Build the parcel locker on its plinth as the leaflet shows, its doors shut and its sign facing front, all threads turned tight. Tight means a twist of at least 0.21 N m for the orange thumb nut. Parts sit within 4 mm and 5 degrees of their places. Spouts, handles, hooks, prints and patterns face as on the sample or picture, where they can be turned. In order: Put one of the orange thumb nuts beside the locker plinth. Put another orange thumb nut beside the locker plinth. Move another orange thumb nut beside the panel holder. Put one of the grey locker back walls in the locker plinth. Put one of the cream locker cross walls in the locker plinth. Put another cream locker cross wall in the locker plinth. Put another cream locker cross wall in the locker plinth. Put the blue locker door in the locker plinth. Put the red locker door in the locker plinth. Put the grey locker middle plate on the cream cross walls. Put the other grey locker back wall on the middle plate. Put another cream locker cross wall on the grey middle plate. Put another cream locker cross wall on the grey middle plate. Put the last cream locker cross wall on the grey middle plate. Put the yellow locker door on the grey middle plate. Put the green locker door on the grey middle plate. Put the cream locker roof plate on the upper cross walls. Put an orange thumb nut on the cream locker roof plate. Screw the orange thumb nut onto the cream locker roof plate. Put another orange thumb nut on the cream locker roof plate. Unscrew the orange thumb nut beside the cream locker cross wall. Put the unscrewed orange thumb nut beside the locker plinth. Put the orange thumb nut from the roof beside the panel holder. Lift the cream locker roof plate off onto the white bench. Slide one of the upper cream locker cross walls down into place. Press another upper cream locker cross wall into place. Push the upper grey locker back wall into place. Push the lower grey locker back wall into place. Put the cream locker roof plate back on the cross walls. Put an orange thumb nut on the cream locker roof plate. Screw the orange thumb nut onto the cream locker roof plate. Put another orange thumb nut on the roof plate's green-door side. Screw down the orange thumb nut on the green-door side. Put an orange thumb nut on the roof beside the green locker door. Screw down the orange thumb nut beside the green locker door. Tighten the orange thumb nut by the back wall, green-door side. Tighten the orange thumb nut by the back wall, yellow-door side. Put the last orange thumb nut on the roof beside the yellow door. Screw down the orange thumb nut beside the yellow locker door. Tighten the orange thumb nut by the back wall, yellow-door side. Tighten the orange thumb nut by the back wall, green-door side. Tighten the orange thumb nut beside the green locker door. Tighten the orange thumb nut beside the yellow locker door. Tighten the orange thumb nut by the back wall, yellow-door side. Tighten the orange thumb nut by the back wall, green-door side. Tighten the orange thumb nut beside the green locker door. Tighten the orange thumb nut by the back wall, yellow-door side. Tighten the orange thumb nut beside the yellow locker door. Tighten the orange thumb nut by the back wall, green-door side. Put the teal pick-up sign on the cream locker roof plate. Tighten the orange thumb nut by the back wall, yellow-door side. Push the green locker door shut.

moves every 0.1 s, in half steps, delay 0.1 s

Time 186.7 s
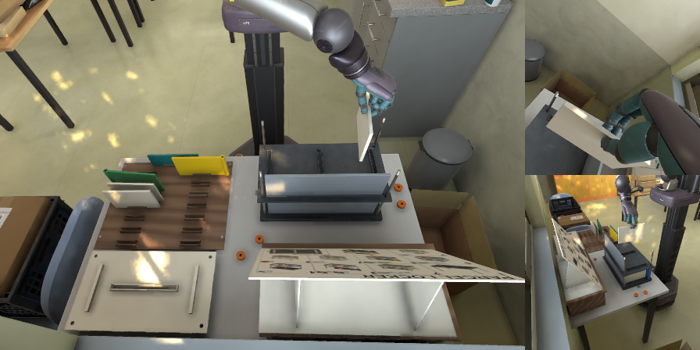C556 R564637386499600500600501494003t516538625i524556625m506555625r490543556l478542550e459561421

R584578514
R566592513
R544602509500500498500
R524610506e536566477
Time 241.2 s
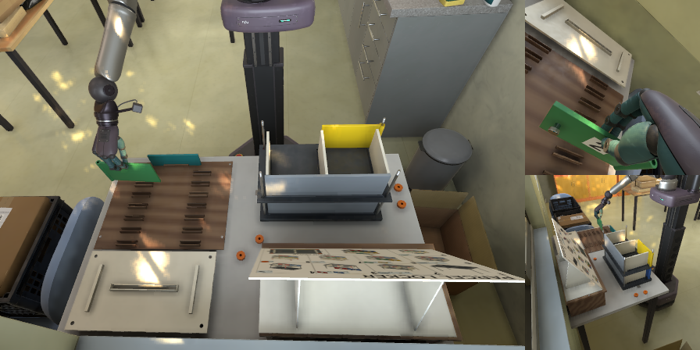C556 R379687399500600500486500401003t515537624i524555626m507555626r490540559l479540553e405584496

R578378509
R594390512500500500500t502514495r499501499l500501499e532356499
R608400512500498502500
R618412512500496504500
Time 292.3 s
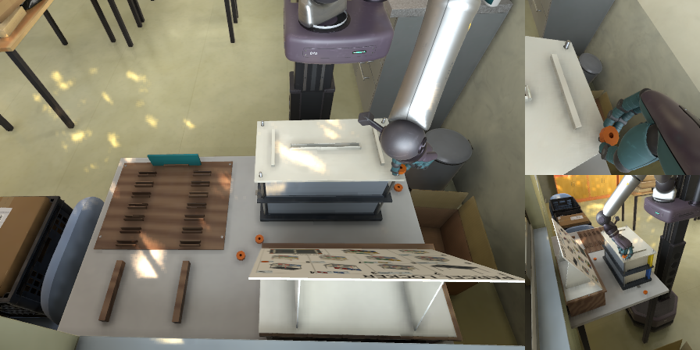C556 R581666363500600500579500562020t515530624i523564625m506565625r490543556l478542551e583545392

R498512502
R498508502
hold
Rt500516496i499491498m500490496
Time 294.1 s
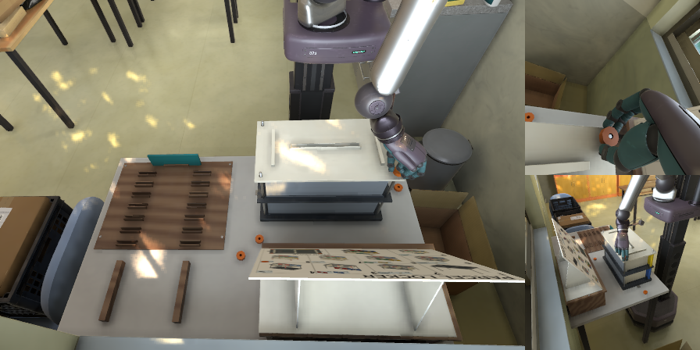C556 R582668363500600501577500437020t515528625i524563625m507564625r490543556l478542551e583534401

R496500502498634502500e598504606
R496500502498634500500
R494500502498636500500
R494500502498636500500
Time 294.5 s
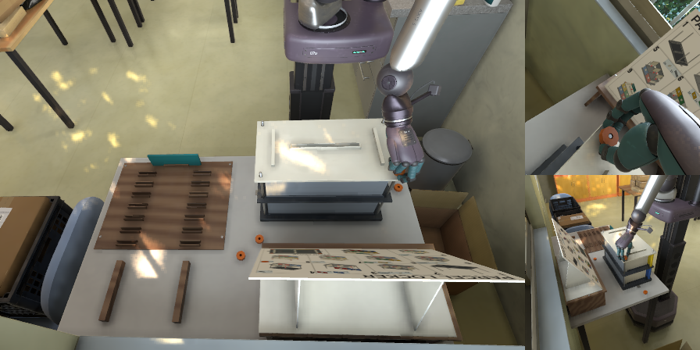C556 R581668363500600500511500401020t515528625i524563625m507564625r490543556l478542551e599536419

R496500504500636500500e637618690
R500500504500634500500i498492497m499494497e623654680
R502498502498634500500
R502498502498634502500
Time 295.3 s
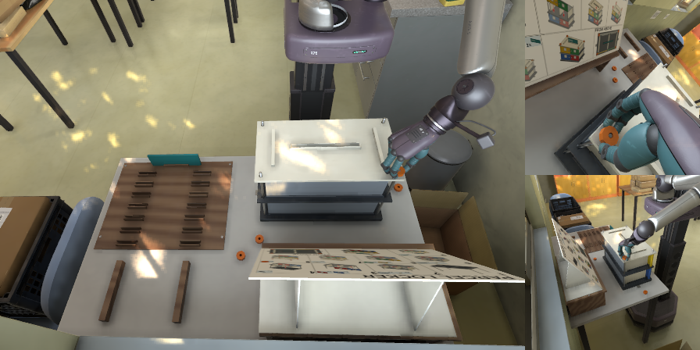C556 R582668363501600499401501488020t515529624i524564625m506564625r490543556l478542551e624573443

R498498502502634500500
R498498502502634500500e470516377
R498498502502634500500
R498498504502632500500
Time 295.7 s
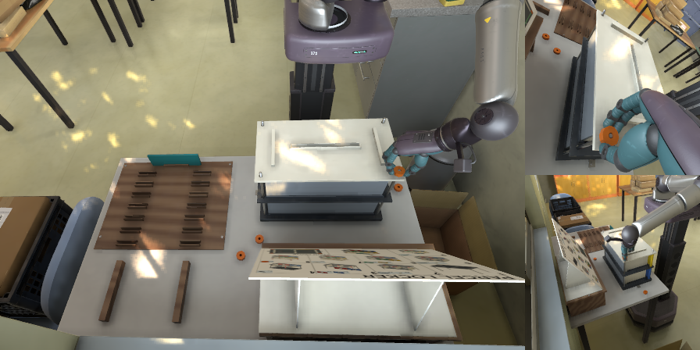C556 R582668363500600499421500561020t515529624i524564625m506564625r490543556l478542551e619576424

R498498504500626498500e456494403
R498498504500590498500
hold
hold
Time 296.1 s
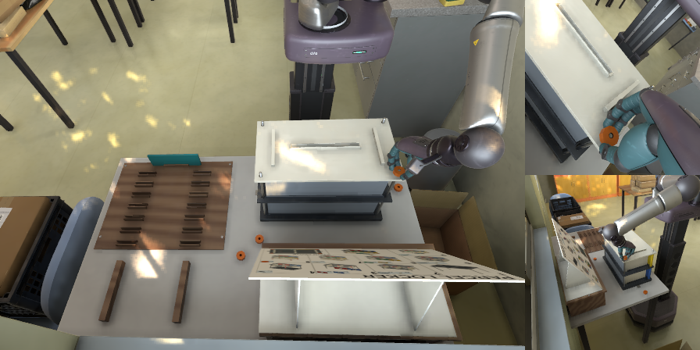C556 R581668363500600500474500597020t515529624i524564625m506564625r490543556l478542551e614575412

R498498504500504500500
hold
hold
hold
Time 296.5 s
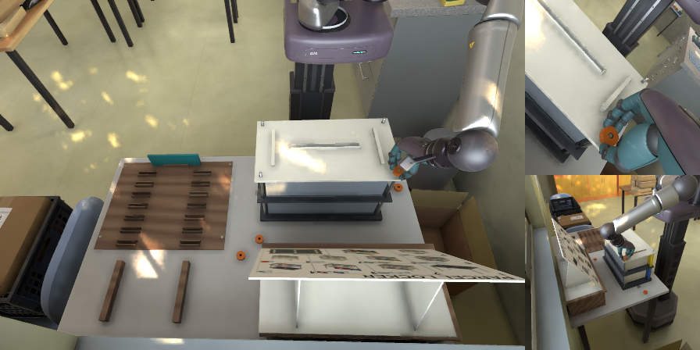C556 R581668363500600500479500598020t515529624i524564625m506564625r490543556l478542551e613575411

Rt501510498i499495499m500496499
R498498502500496500500t500501500i500499500m500499500
R498498502500492500500t500498500i500502500m500502500
R500498502500484500500t500496500i500504500m500504500
R498500502500448500500t500496500i500505500m500505500e519510534
R498500502500410500500
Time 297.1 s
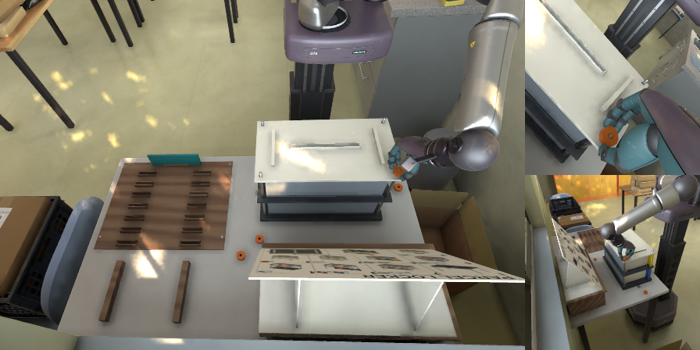C556 R582668363500600500473500596026t515526625i524567625m506567625r490543556l478542551e615575413

R498500502500380500500t500498500m500501500r500498502l500499502e542510595
R500498502500368500500r500499504l500499503
R498496502500364500500m501500500r500497505l501498506
R498496502500364500500r500499506l500500504e530488623
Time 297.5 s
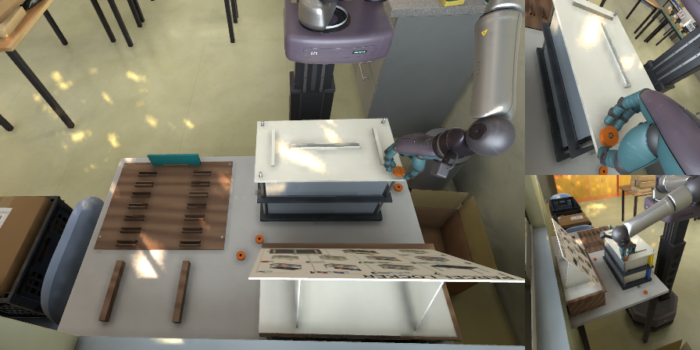C556 R582668363500600500419500559031t515523625i524570626m506569625r490542558l478540553e621576429

R498496502500364500500i500501500l500500502
R498498502498364502500m500501500r500500504l500500502
R498498502498364502500
R498498502498364502500r500500502
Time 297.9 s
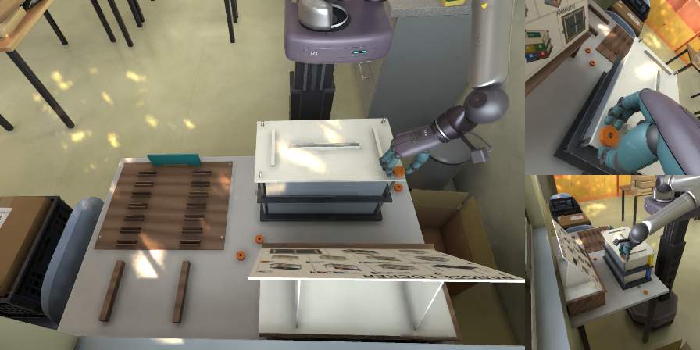C556 R582668363501600501401501485032t515523625i524570626m506570625r490540564l478540557e623570447

R496498502498364500500l500500502
R494498502500364500500
R494498502498364500500
R496496500498364500500l501499501e371352322
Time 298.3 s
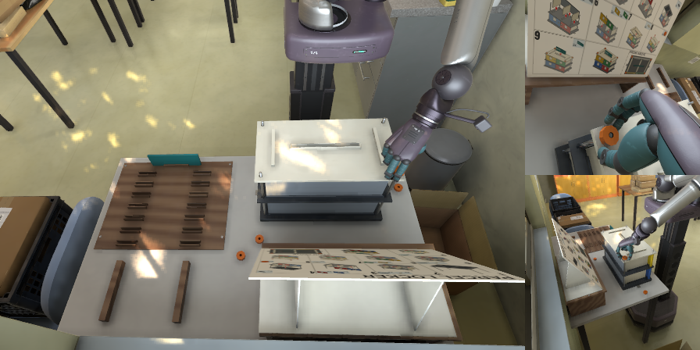C556 R581668364500600502441501419032t515523625i524570626m506570625r490540566l478540559e615548439

R502494498496364498500
R508492500498364496500
R510494504500366494500
R506494506500368494500e372478376
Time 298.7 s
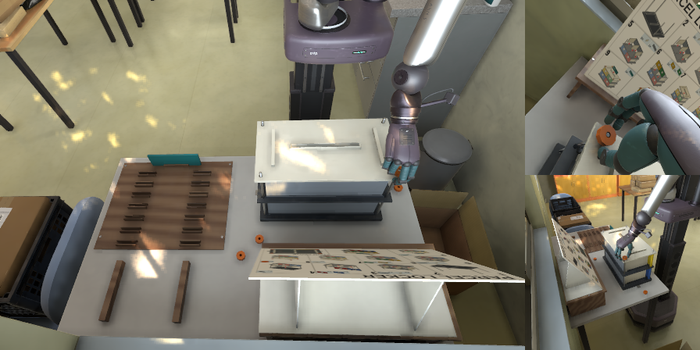C556 R581668363498600500516501401032t515523625i524570626m506570625r490540566l479539560e592534411

R502496504500368494500
R500496504500370496500e405502418
R498498504502368498500e427512437
R494498504502368498500
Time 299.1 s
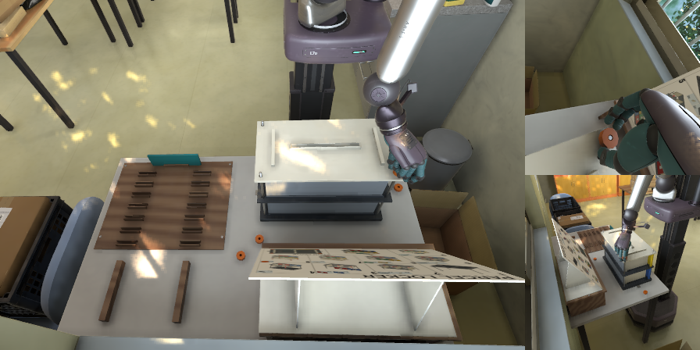C556 R582668363499600499579500439033t515523625i524570626m506570625r490540566l479539560e576533396

R492500504502366500500e481534460
R492498502502364500500e505542468
R492500502502364500500e522548474
R492498502502364500500
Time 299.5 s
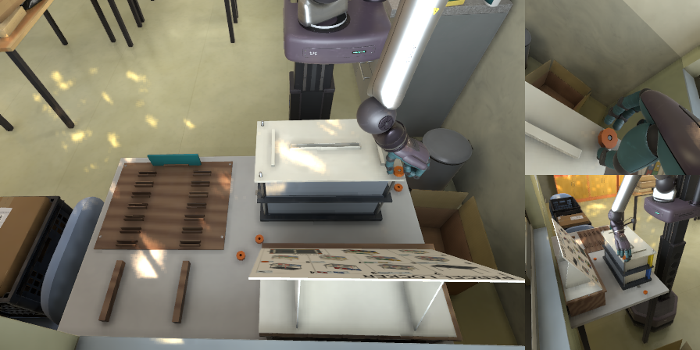C556 R582668363500600499600500503033t515523625i524570626m506570625r490540566l479539560e574537392

R492498502502364500500
R494498502502366500500
R496500502500366502500
R498500502500366502500
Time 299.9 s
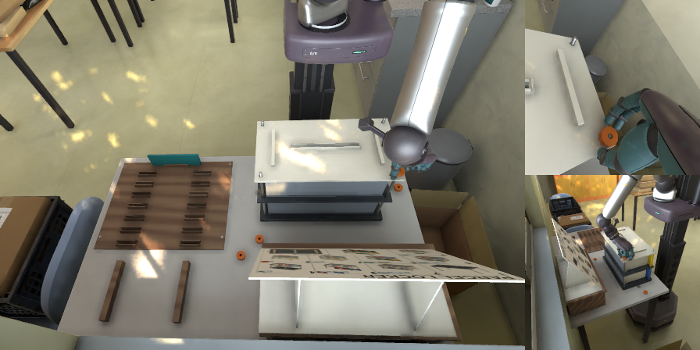C556 R582668363501600500561500580033t515523625i524570626m506570625r490540566l479539560e581546390

R498498502500366502500
R498498502500366500500e585536551
R498500502500366500500e615548582
R498500502500368500500e632560610
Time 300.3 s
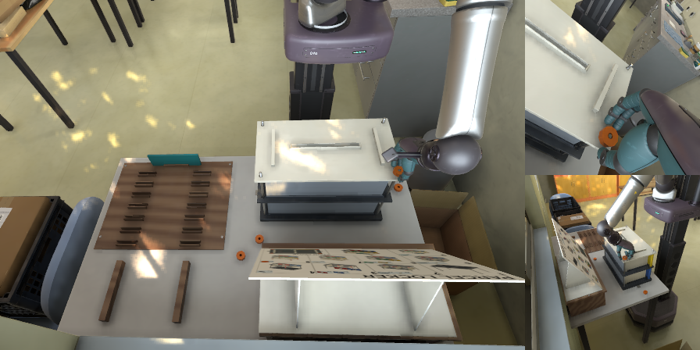C556 R581668363501600500487500599033t515523625i524570626m506570625r490540566l479539560e594552397

R500498502500400502500e602550596
R500496502500442502500
hold
R496498500
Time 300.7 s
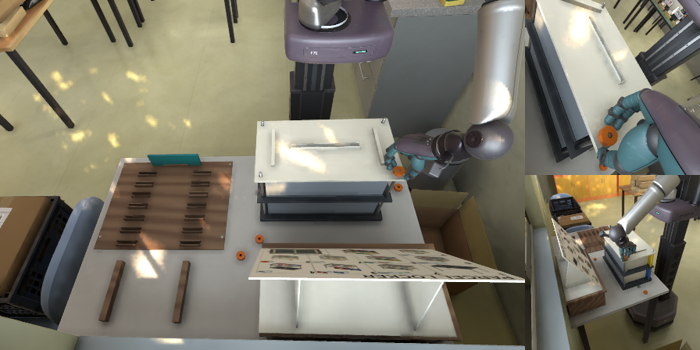C556 R582668364500600500438500578033t515523625i524570626m506570625r490540566l479539560e607558409

hold
hold
R500498504500502500500t500506500i499494500m500495500
R498498502500506500500
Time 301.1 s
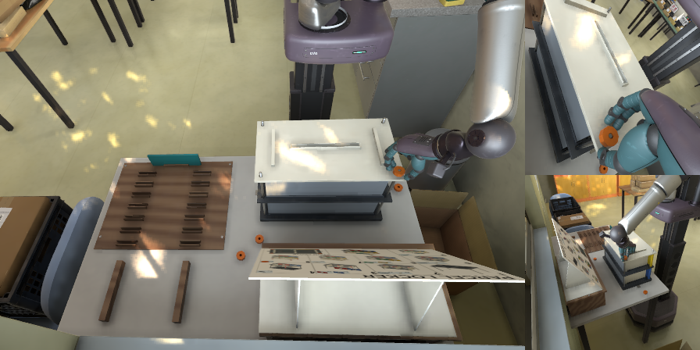C556 R582668363500600500437500578033t515523625i524570626m506570625r490540566l479539560e607558409

R498498502500510500500t500506500i500494500m500495500
R496500502500520500500t500501500i500494500m500495500
R498500502498554500500i500499499m500495500
R498500502498592500500i500500499m500498500
